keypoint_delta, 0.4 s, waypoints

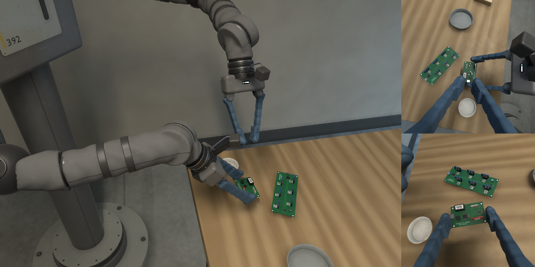R 109 623 552, 65 74 17, 25 0 -97, 68. L 120 507 608, 12 87 -49, -97 0 -25, 14. Camera 1435, 0 63 78, 100 0 0

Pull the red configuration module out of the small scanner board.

R500462499502501491498501510 L492544431501501503501501503
